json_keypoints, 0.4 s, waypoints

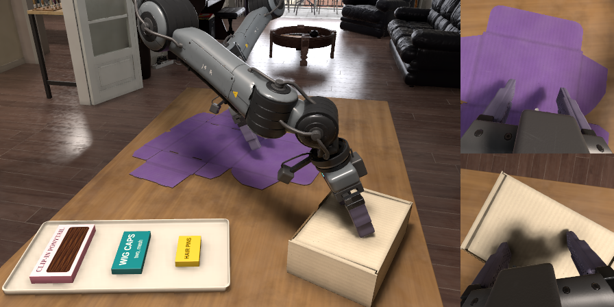R 647 -294 91, 35 24 -90, 58 -81 1, 94. L 322 -26 57, 50 0 -87, 1 -100 0, 70. Base. Camera 766 -966 552, -44 77 -46, 87 50 -1
{"right": {"points": [604.0, -322.7, 199.1, 613.6, -247.5, 90.0, 679.6, -340.4, 91.3]}, "left": {"points": [262.3, -26.0, 160.5, 322.6, -70.8, 56.7, 322.1, 19.2, 56.5]}, "base": [0.0, 0.0, 0.000]}

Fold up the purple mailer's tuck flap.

{"right": {"points": [586.6, -345.6, 197.4, 585.4, -269.6, 88.4, 662.5, -353.6, 88.7]}, "left": {"points": [261.7, -26.0, 160.5, 322.0, -70.9, 56.7, 321.5, 19.1, 56.5]}, "base": [-0.2, 0.1, 0.000]}
